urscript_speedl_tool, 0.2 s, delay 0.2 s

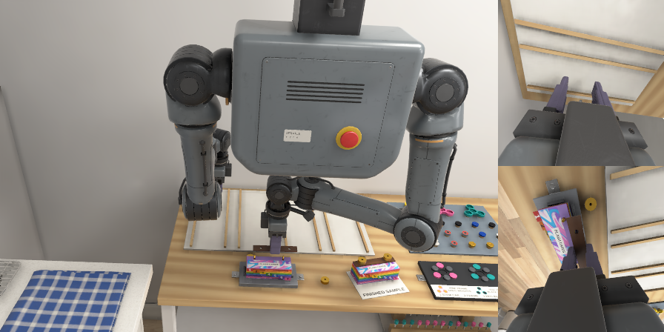R 115 843 978, 2 100 2, 1 -2 100, 21. L -70 843 1244, 0 100 0, 0 0 -100, 47. Base. Camera 1692, 2 51 86, 100 -5 0

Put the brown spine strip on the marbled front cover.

speedl(in_tool([0.013, -0.014, 0.000, 0.00, 0.00, 0.00]), a=5) # right
rq_move(211) # right
speedl(in_tool([0.001, -0.003, 0.003, 0.00, 0.00, 0.00]), a=5) # left
rq_move(127) # left
set_base([0.000, 0.000, 0.00])
